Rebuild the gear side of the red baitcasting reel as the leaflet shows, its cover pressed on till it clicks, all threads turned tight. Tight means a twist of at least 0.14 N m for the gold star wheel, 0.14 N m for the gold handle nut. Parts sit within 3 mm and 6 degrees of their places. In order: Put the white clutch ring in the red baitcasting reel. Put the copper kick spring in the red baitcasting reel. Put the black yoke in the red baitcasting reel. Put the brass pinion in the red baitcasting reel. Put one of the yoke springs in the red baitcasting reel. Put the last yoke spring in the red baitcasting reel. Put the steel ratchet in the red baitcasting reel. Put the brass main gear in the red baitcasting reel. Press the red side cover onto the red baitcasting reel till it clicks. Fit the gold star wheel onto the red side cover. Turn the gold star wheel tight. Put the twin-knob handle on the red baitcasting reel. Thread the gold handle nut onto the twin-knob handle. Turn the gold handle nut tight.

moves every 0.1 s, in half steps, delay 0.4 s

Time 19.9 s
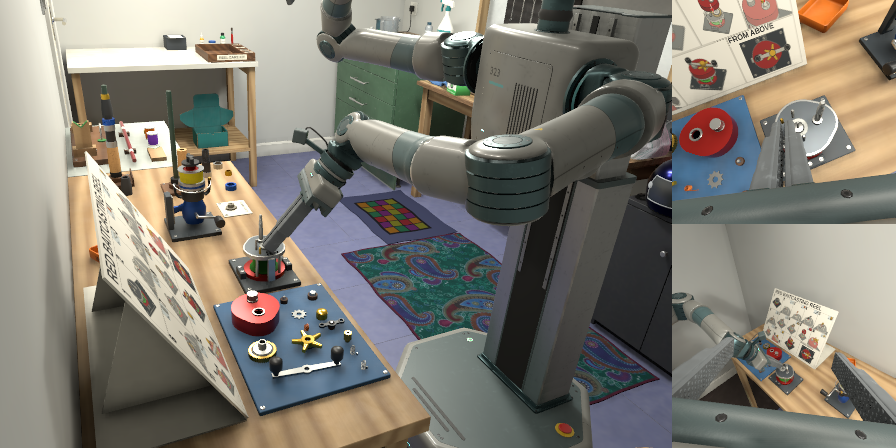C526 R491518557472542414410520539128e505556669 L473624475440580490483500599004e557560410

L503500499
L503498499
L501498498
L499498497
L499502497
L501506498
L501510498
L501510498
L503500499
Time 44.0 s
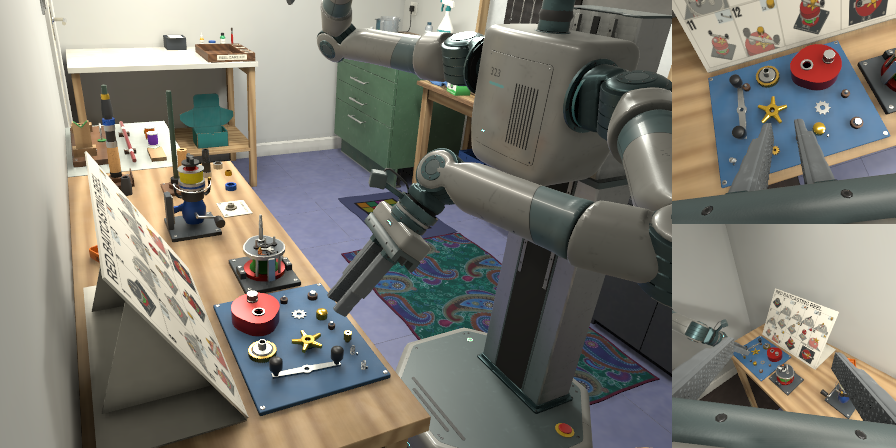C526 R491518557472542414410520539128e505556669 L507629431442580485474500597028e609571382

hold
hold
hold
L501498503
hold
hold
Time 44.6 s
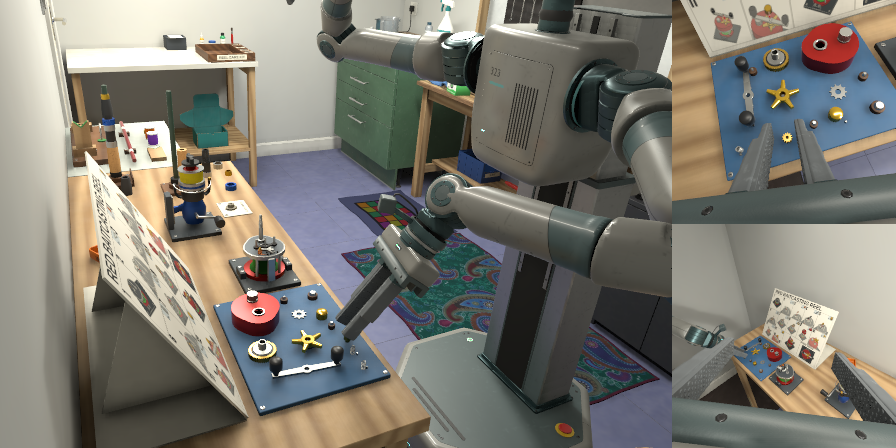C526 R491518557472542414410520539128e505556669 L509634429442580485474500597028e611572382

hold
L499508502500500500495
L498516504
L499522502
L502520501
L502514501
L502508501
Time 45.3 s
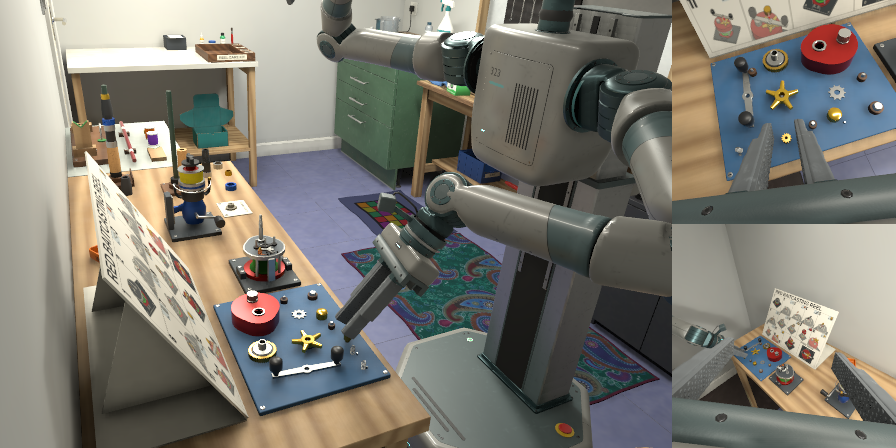C526 R491518557472542414410520539128e505556669 L509634429442580485474500597023e610573383

hold
hold
L503500499500500500486
hold
hold
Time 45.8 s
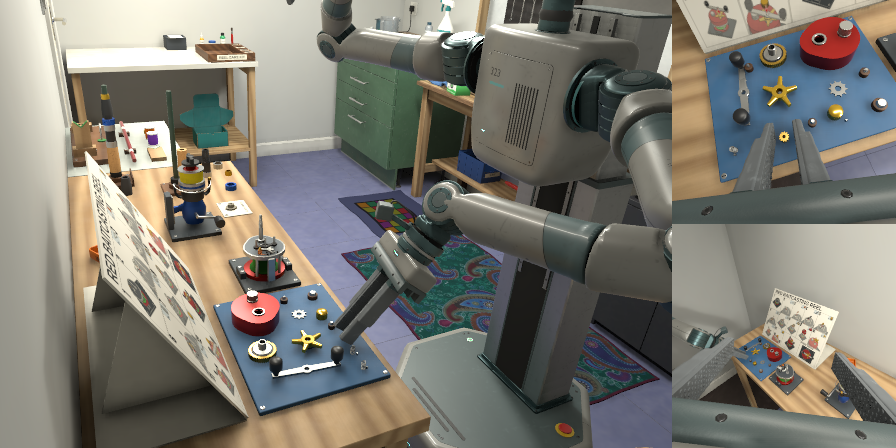C526 R491518557472542414410520539128e505556669 L508638430442580485474500597023e610575383

L502500501500500500497
hold
hold
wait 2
L500482500
L498462504
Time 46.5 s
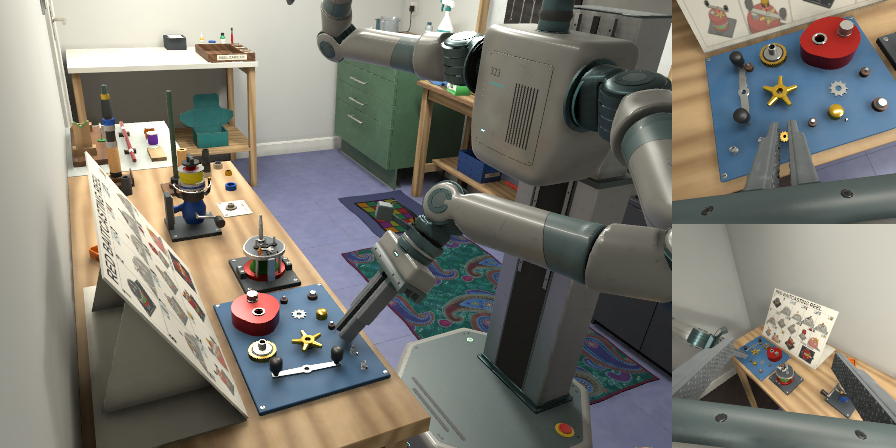C526 R491518557472542414410520539128e505556669 L508638430442580485474500597010e610574383

L487434518e471466501
L473420538e446462507
L455418561e413466520
L443430577e391474534
L434446588e379478544
L429458593e377484554
L427470598e377486563
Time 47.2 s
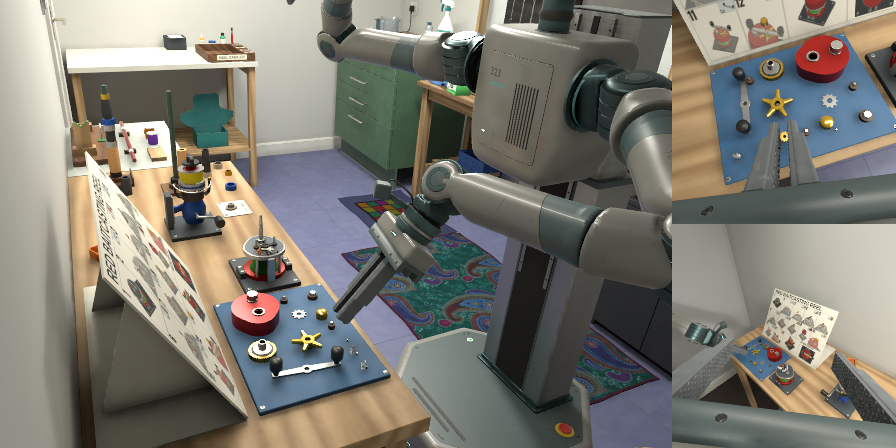C526 R491518557471542414410520539128e505556669 L505626434442580485474500597010e602568384

L424478599e379490573
L426486600e389494575
L426492600e395494581
L428498596
L433506590
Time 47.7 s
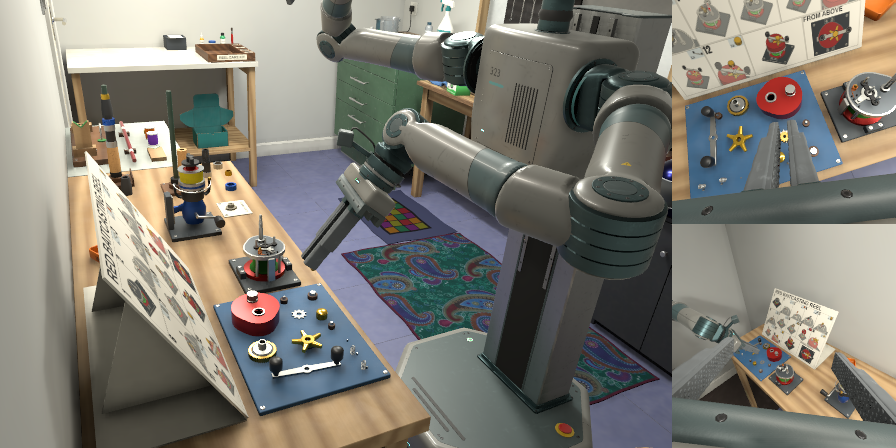C526 R491518557471542414410520539128e505556668 L489615454442580485474500597010e574565396

L449514569
L467520546
L485516522
hold
hold
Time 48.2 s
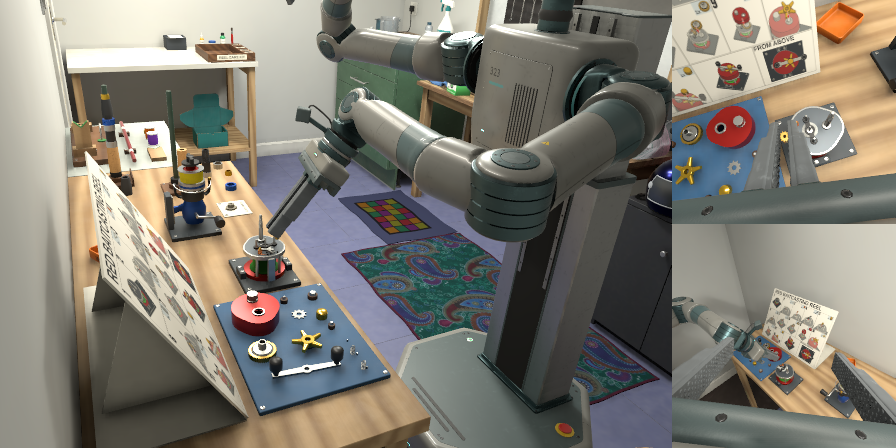C526 R491518557471542414410520539128e505556669 L473614475442580484474500597010e554565414

L503502499
hold
hold
hold
hold
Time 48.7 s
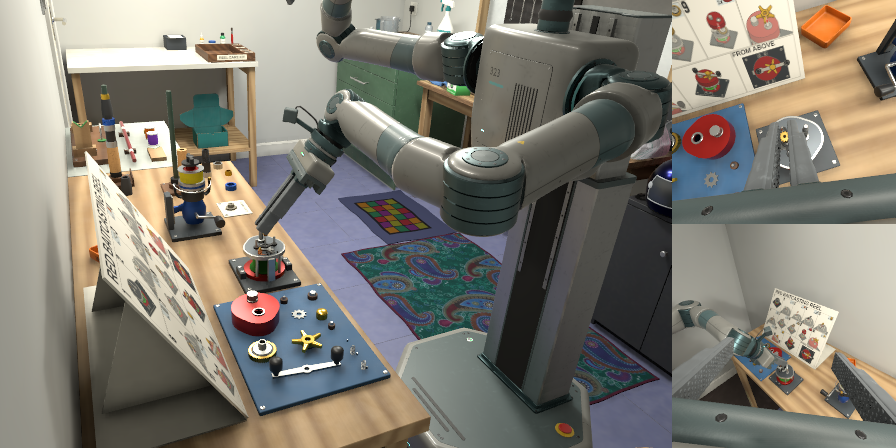C526 R491518557472542414410520539128e505556668 L469616479442580485474500597010e552567417

L504500497
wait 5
L502502501
L502506501
L502510501
L503514499
L503514499
L503514499
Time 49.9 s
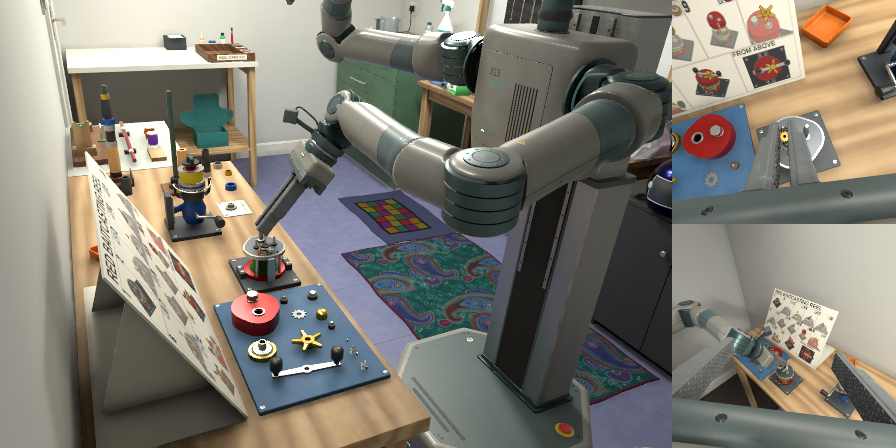C526 R491518557472542414410520539128e505556669 L469616479442580485474500597010e552567417

L503514499
L503514499
L503514499
L503514499
L503512499
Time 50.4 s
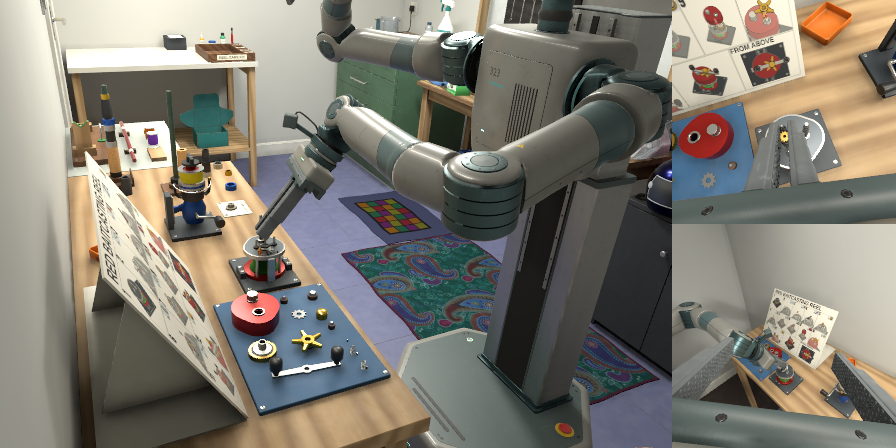C526 R491518557472542414410520539128e505556669 L469619479442580485474500597010e552569417

L503508499
hold
hold
L503502499500500500505
hold
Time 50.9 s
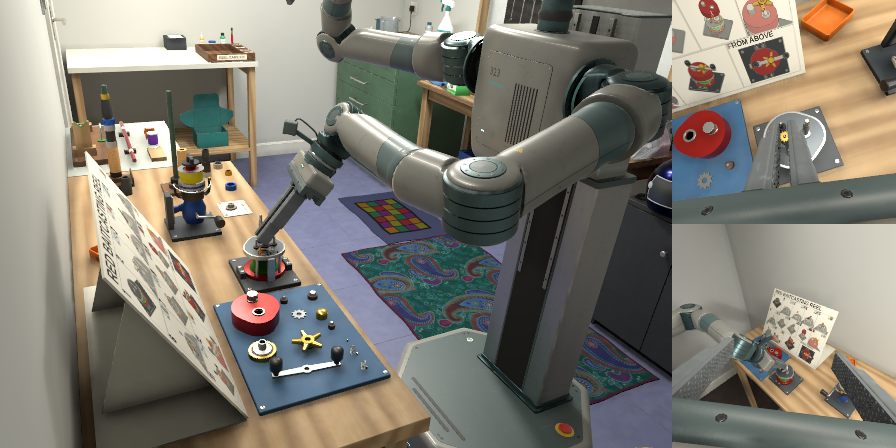C526 R491518557472542414410520539128e505556669 L469622479442580485474500597010e552571417

hold
hold
L502496501
L502482501
L504466495
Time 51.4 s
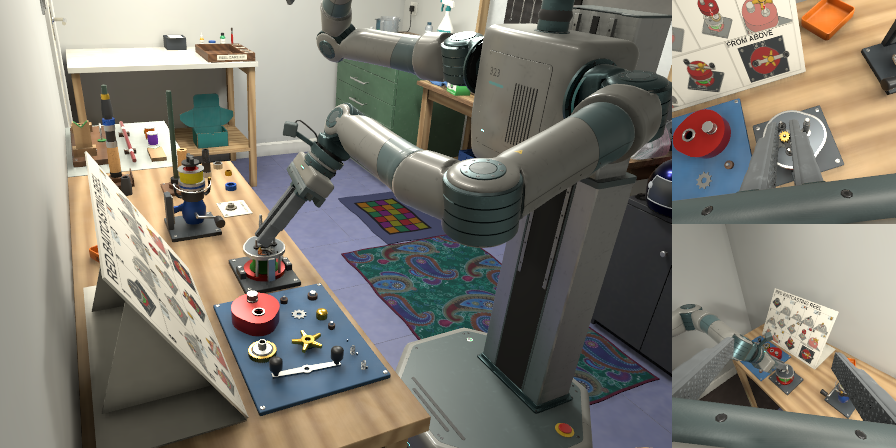C526 R491518557472542414410520539128e505556669 L469622479442580485474500597015e552571417

L519452474
L536452448500498500511e535466455
L552466423500496500500e558472435
L564482408500494500500e573482426
L570496400500494500500e585492423
L571506397500494500500e593496425
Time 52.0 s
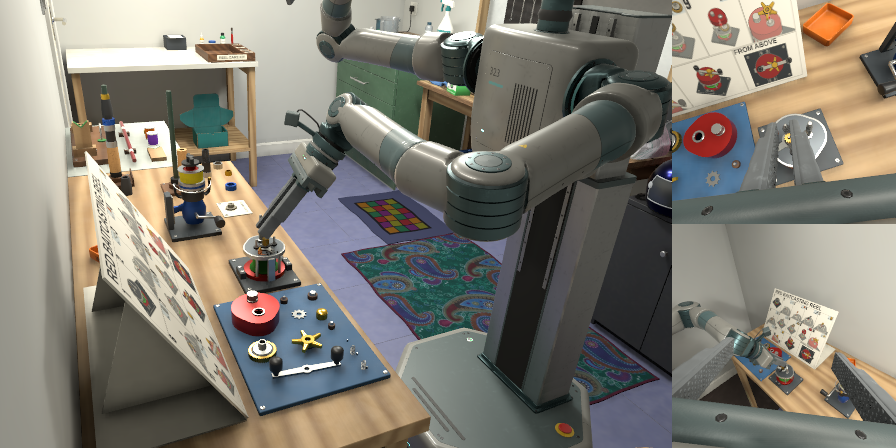C526 R491518557472542414410520539128e505556669 L472615476442580484474500597026e555566413

L571512397500494500500
L571516397500492500500
L571520399
L568522399500494500500
L568528399499494497500e610500451
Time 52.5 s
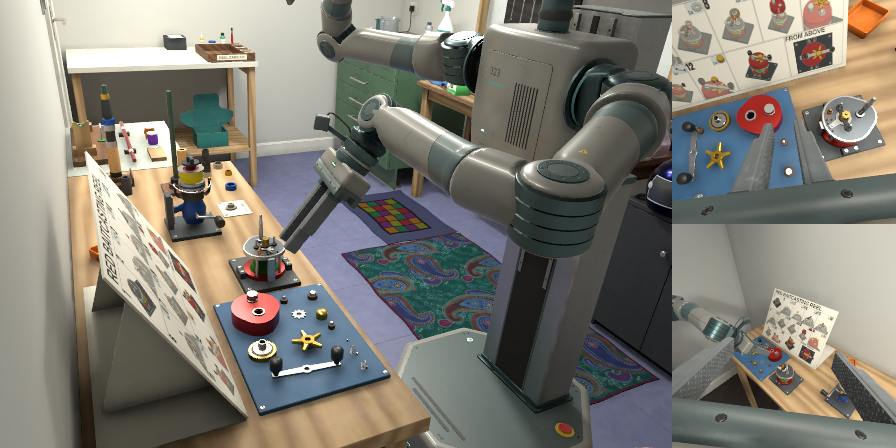C526 R491518557472542414410520539128e505556669 L486613454442580482470500595026e574564397

L568532399500494500500e613498459
L568540404500494500500
L567546406500494500500
L560556416500494500500
L551564427
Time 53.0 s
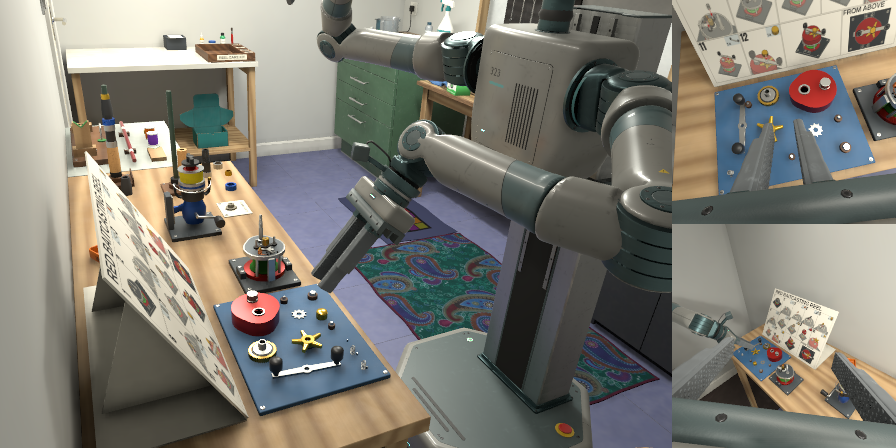C526 R491518557472542414410520539128e505556669 L502619431443580479466500594026e599566384

L534562452
L519550474500498500500
L509530491
hold
hold
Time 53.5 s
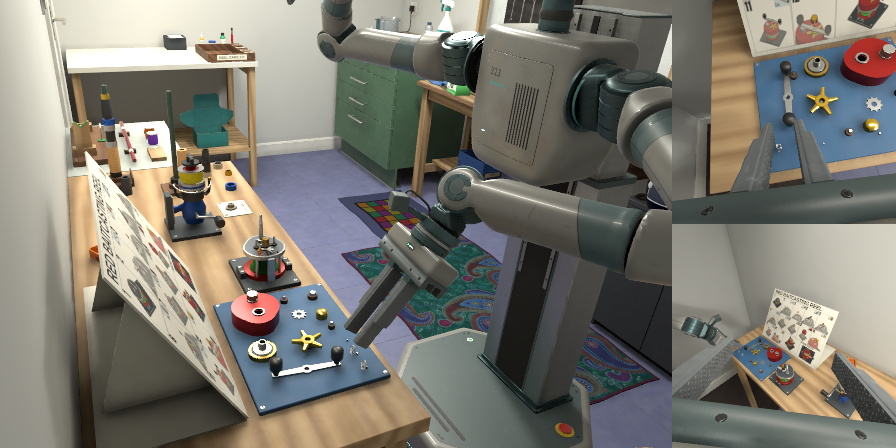C526 R491518557472542414410520539128e505556669 L514631413444580478462500593026e621569380

L502502501
hold
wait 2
L501500503
hold
L499500502
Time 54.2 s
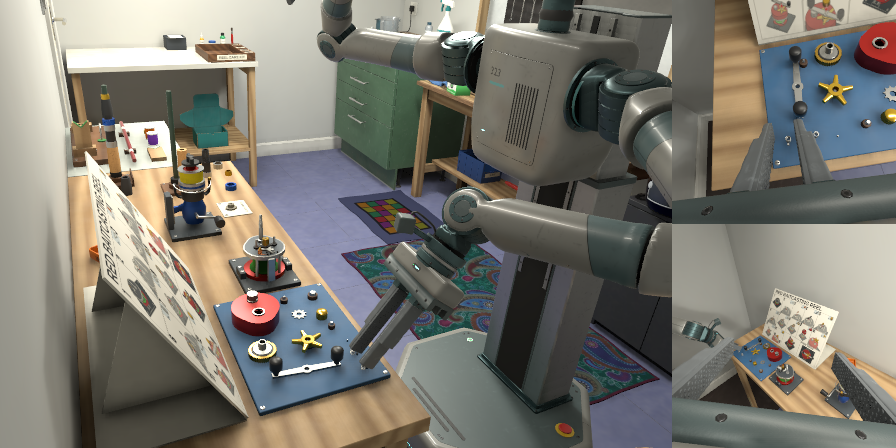C526 R491518557472542414410520539128e505556669 L515635412444580477462500592026e622571380

hold
hold
hold
L501508503500500500494e490498502
L500516504e490502502
L500522504e490504502
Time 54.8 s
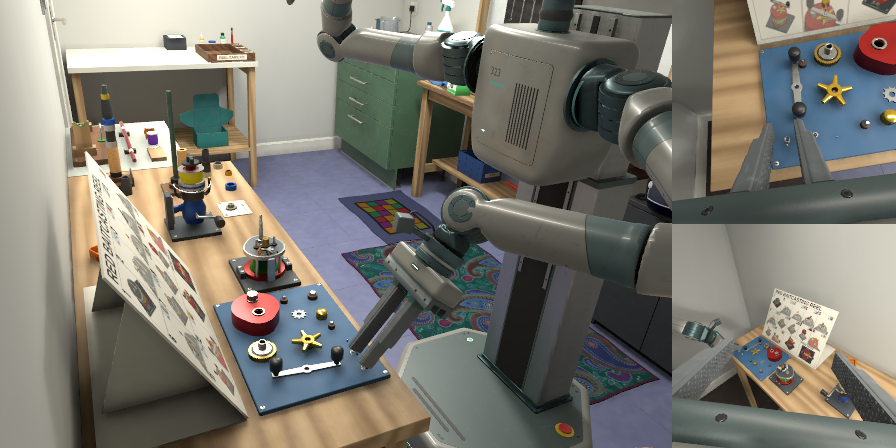C526 R491518557472542414410520539128e505556669 L514635412444580477462500592026e622571380

L501522503
hold
hold
L502502501
L502502501500500500487
hold
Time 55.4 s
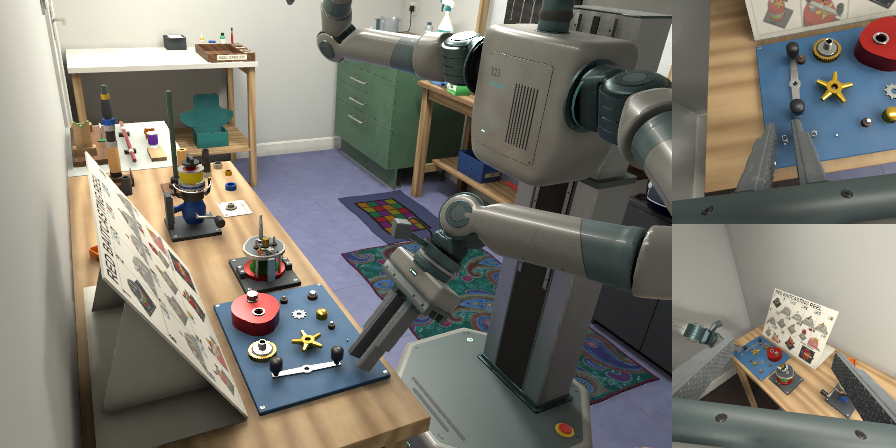C526 R491518557472542414410520539128e505556668 L514638413444580477462500592020e621572381

hold
hold
hold
hold
L502480501
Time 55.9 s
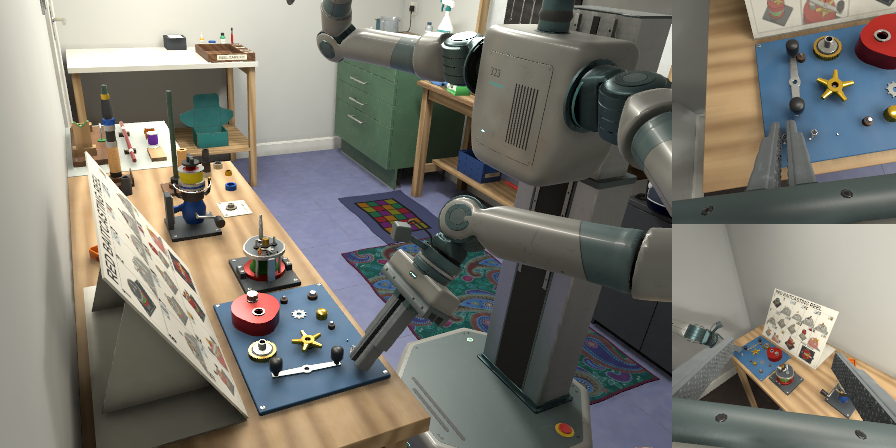C526 R491518557472542414410520539128e505556668 L514638413444580477462500592007e621572381

L497458505
L483432525500502500500
L466420548500504500500
L449422571498508499500e409472514
L436434587498508499500e390474521
L429450597500510500500e381484532
L425460602500510500500e377486539
L423470605500510500500e378494546
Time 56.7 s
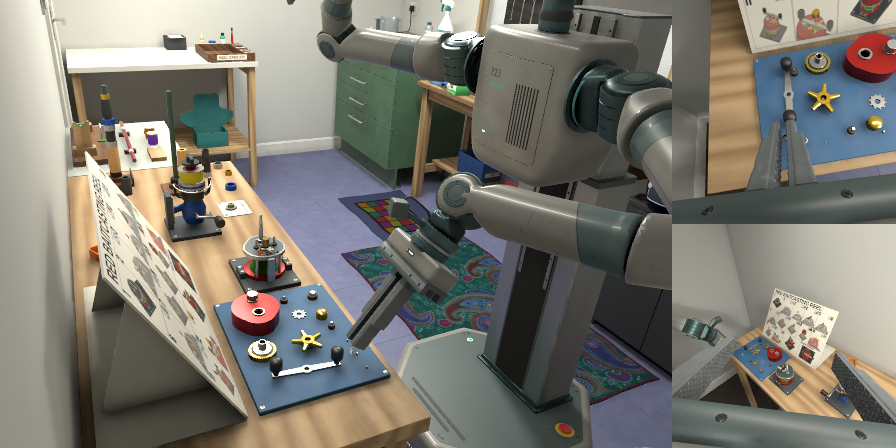C526 R491518557471542414410520539128e505556668 L510626418444580478463500593007e613567381

L422476607500510500500e379492553
L422484607502510501500e385494560
L422488607501512503500
L422494607499512502500
L422498607499512502500
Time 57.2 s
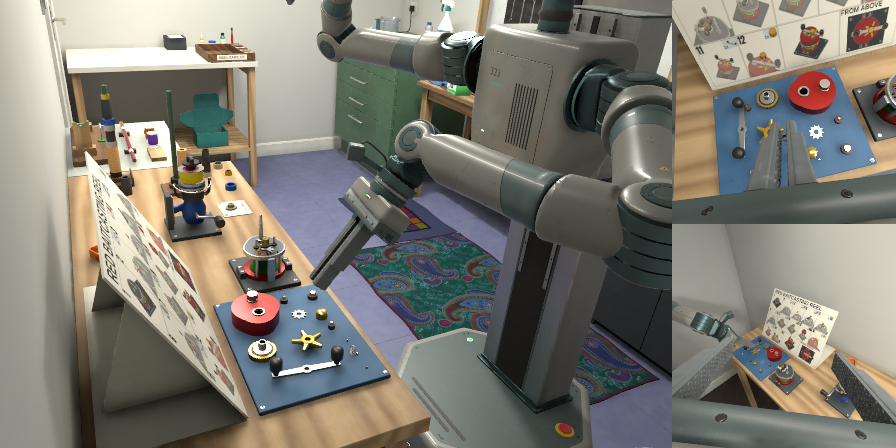C526 R491518557471542414410520539128e505556669 L493616440443580482470500595007e585565390

L423504605500510500500e407504578
L429510597502510501500e420504575
L446518576501508503500e440506560
L465522550e462512542
L483516525
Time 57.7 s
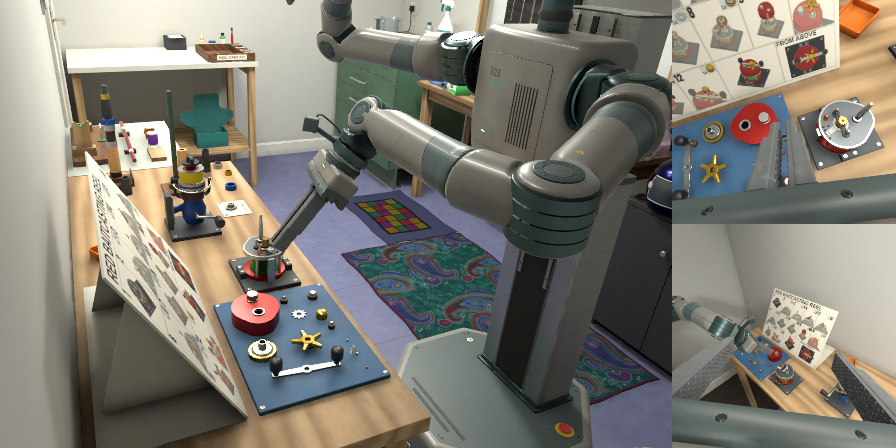C526 R491518557471542414410520539128e505556669 L475614464442580487478500598007e562565406

L494508508500502500500
hold
hold
hold
hold
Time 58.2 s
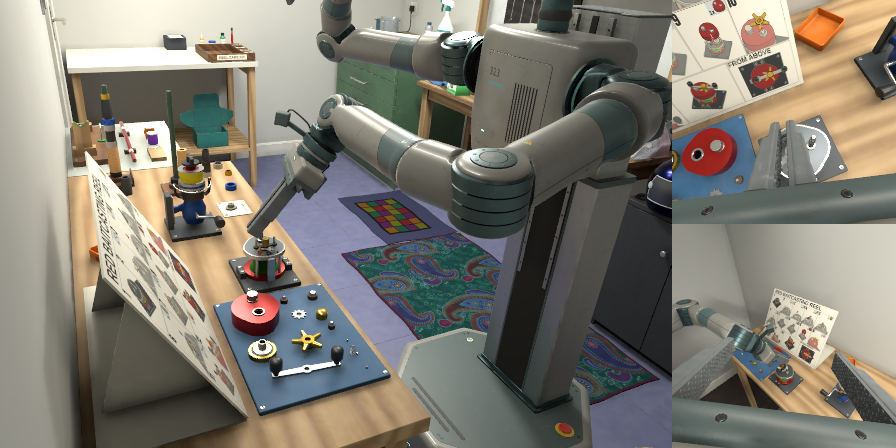C526 R491518557472542414410520539128e505556669 L465617478441580490483500599007e553566415

L504502497
L504500495
hold
L504500497
hold
hold
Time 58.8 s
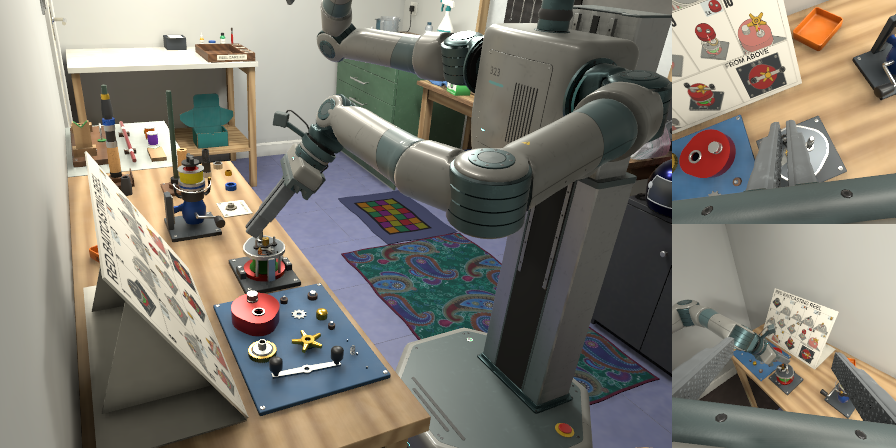C526 R491518557472542414410520539128e505556669 L465617478441580490483500599007e553566415

hold
L502500501
L502504501
L502508501
L503512499
L503512499
L503512499
L503514499
L503514499
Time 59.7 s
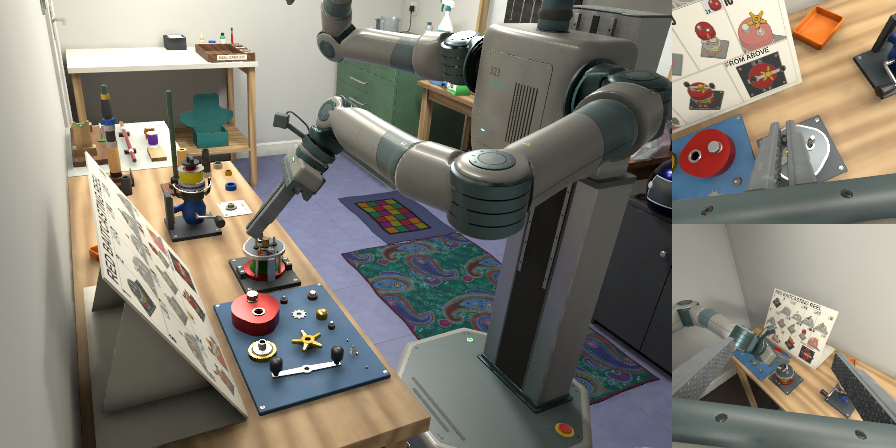C526 R491518557472542414410520539128e505556669 L465618478441580490483500599007e553567415

L503514499
L503510499
hold
hold
hold
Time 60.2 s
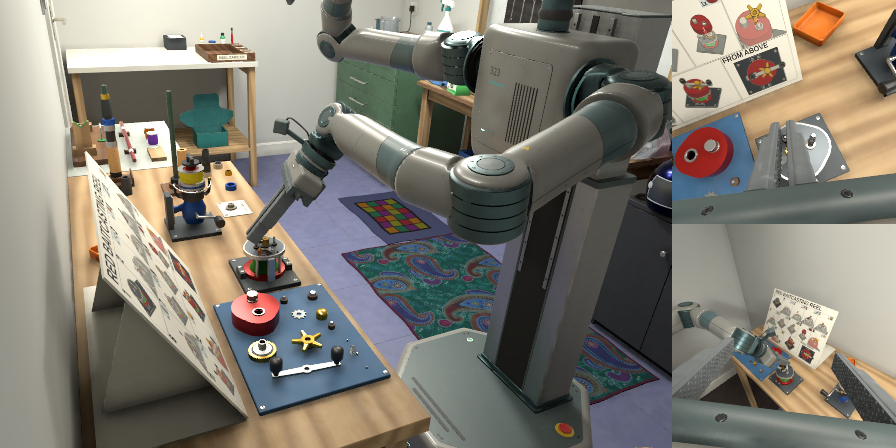C526 R491518557472542414410520539128e505556669 L465621478441580490483500599007e554569415

hold
L503500499500500500505
hold
hold
hold
L502492501
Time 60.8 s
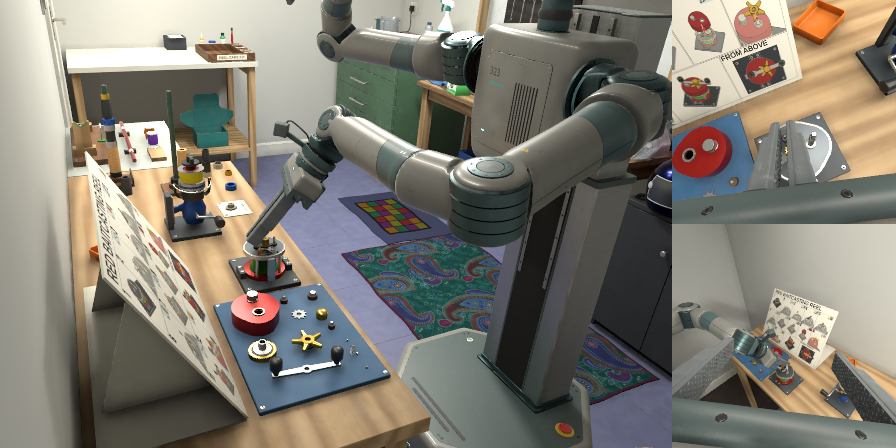C526 R491518557472542414410520539128e505556669 L465622477441580490483500599012e554569415

L502474501
L514460485502498501500
L536458457500494500500
L559470428500492500513
L573484413500490500500e568484433
L579496405500490500500e581492428
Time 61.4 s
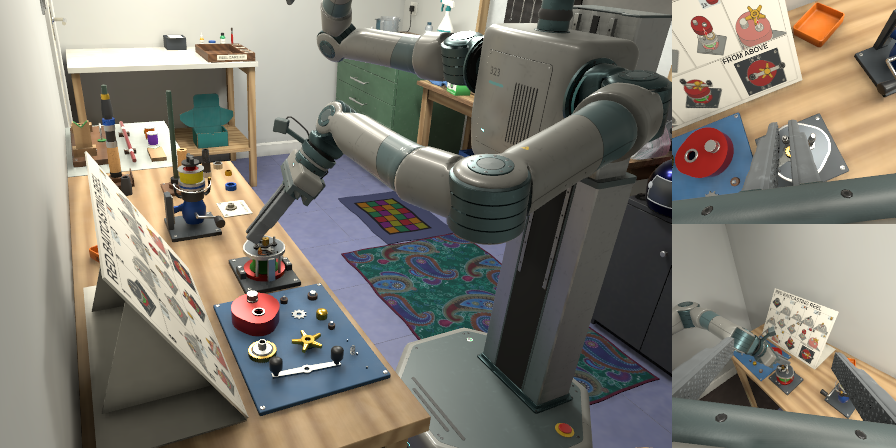C526 R491518557472542414410520539128e505556669 L465618477441580490483500599012e554567414

L580506401500488500500e590498428
L580512401500488500500e594502434
L580518403500488500500e595504439
L580522403500490500500e599504445
L579528405500490500500e605506448
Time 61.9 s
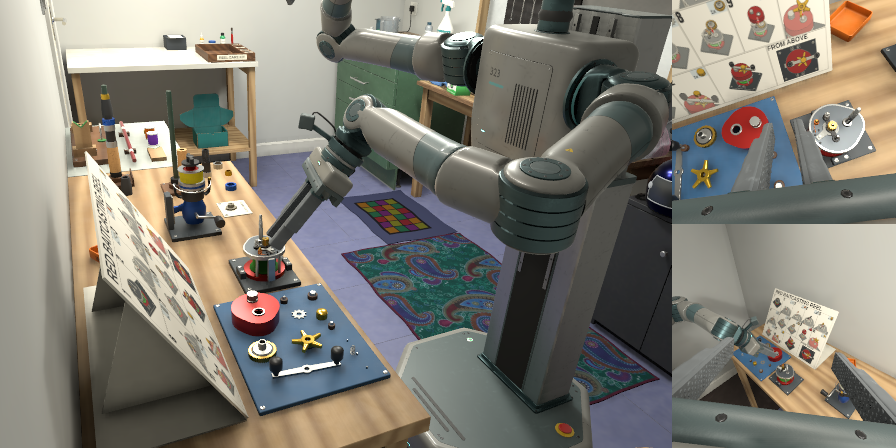C526 R491518557472542414410520539128e505556669 L480614459441580485476500597025e569565400

L577534404500490500500
L577542408501490498500
L572552415499490497500
L563562424498490499500
L548564441500492500500
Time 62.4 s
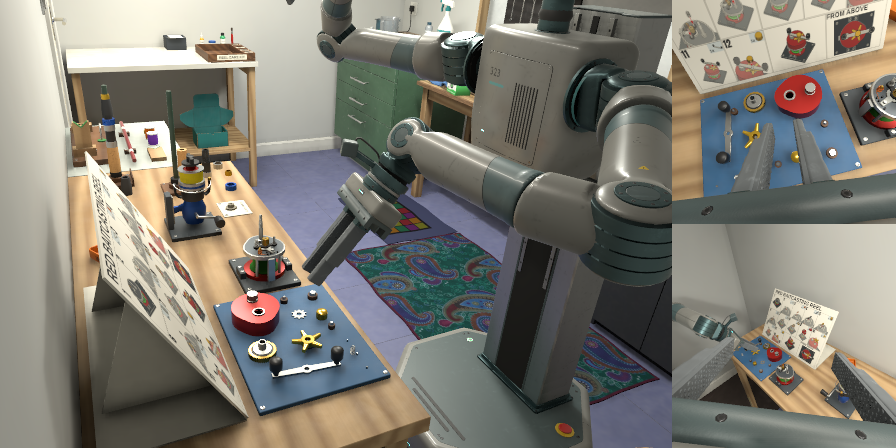C526 R491518557472542414410520539128e505556669 L498619437442580481468500595025e593566387

L531558464e543518494
L515542483e519510498
L506524496
hold
L502502501
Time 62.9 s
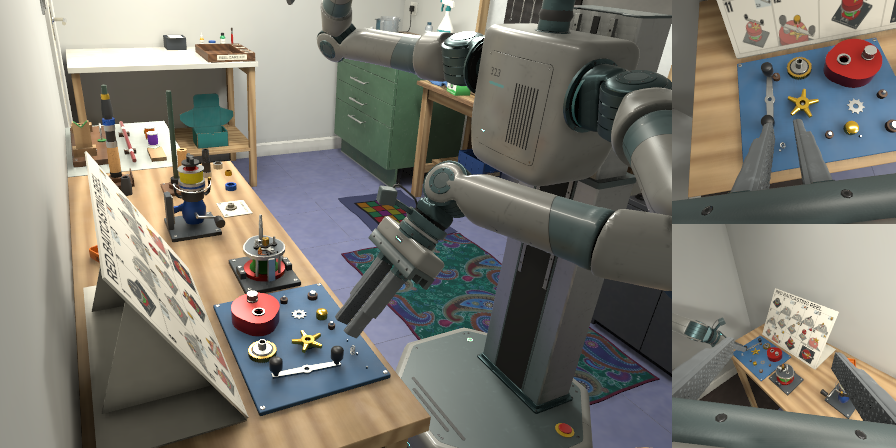C526 R491518557472542414410520539128e505556669 L510632422444580477462500592025e612571382

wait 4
L501502503
hold
L501502503
hold
hold
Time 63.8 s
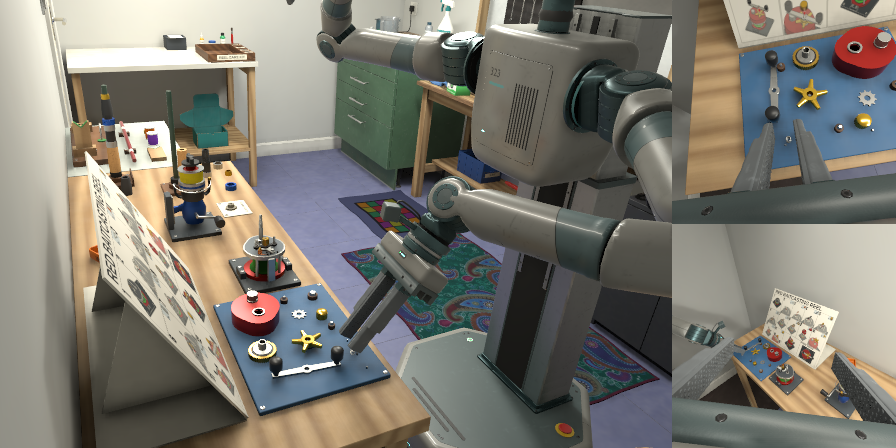C526 R491518557472542414410520539128e505556668 L511634421444580477462500592025e613572382

L499508502500500500494
L498514504
L500520504
L502520501
L502516501
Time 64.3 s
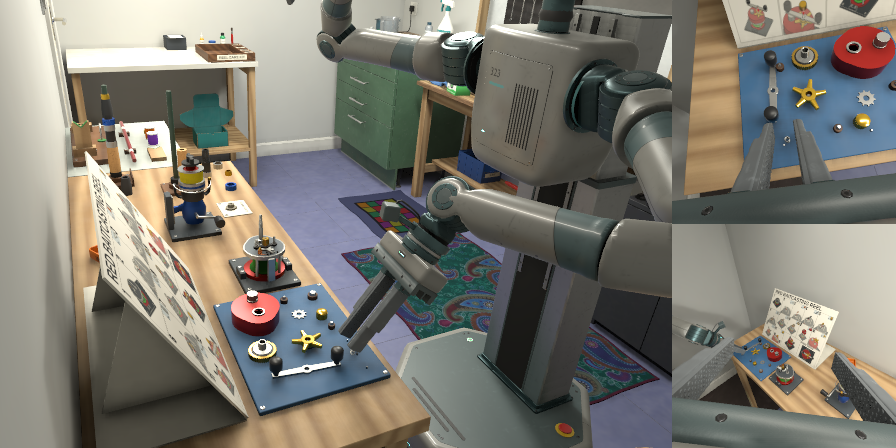C526 R491518557472542414410520539128e505556668 L511635421444580477462500592019e612572382

hold
L502502501
hold
L503500499500500500488
hold
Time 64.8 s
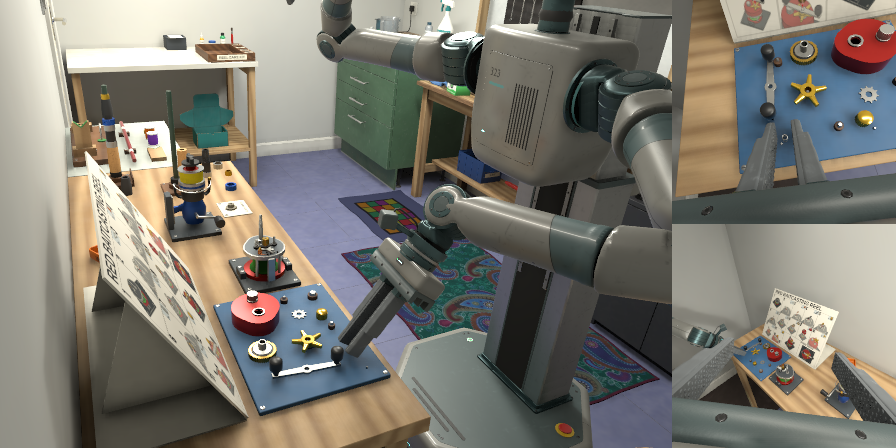C526 R491518557472542414410520539128e505556668 L510638422445580477462500592019e612574382

hold
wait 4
L502502501500500500497
L502502501500500500506
hold
hold
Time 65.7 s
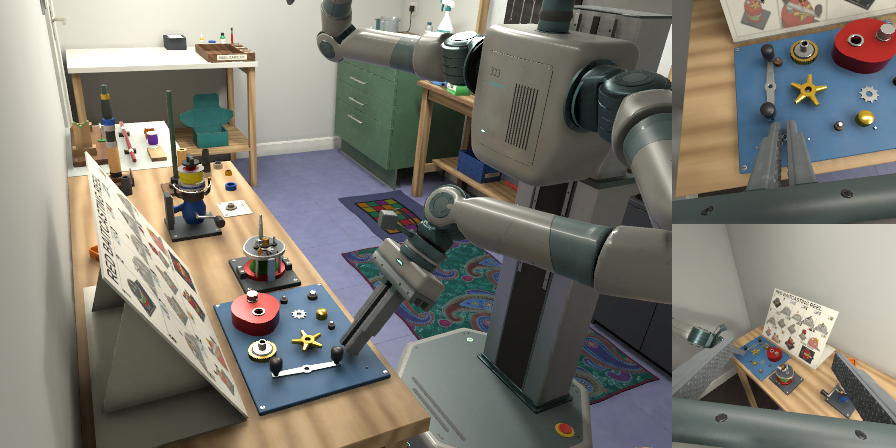C526 R491518557472542414410520539128e505556668 L510638422445580477462500592007e612574382

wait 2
L501484503
L498464504
L490438517
L481426535500502500500e455464505
L464424561500504500500e427466514
L454432578500506500500e407470524
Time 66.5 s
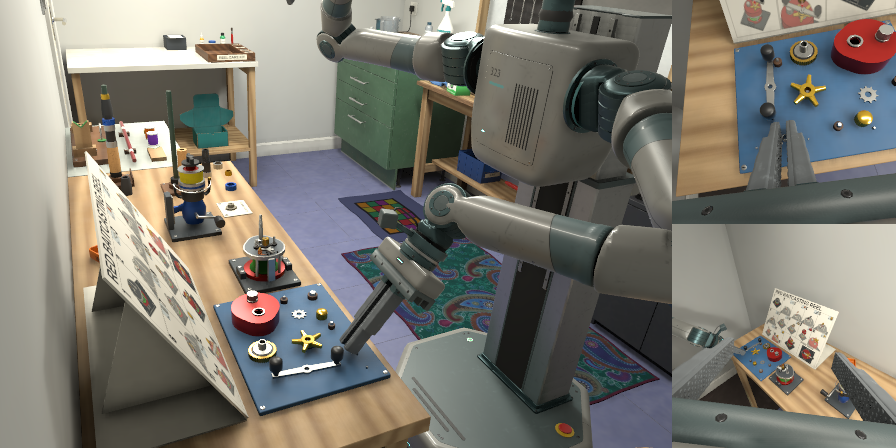C526 R491518557472542414410520539128e505556668 L510636422445580477462500592007e612573382

L446446590500506500500e392482535
L444458595500506500500e389484542
L442468599499506502500e387488550
L441476600499506502500
L440482602499506502500
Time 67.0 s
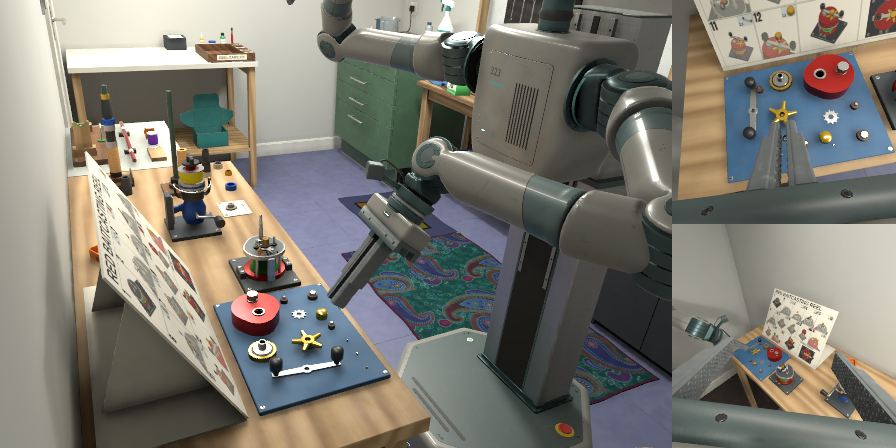C526 R491518557471542414410520539128e505556669 L502620435444580479464500593007e596567386

L439486604500508500500
L439492604500508500500e401494572
L438496601502508501500
L442504599501506503500
L446510590501506503500
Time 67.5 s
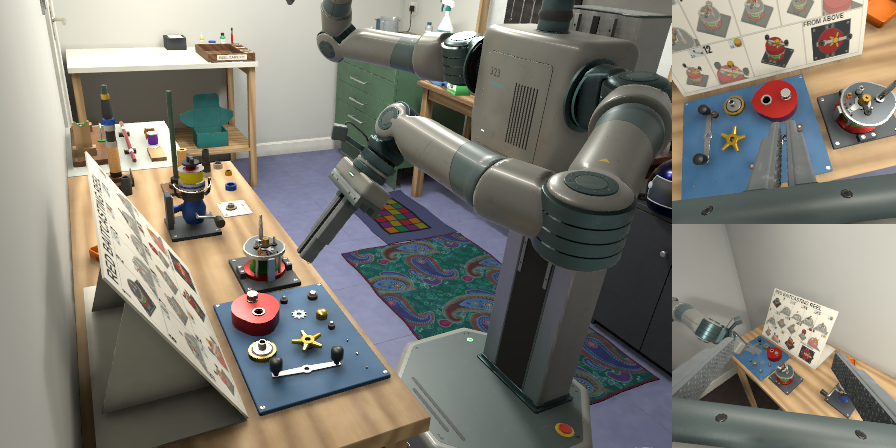C526 R491518557472542414410520539128e505556669 L488614458443580481469500595007e571566398

L461516568
L475520543500504500500
L490516522
hold
hold
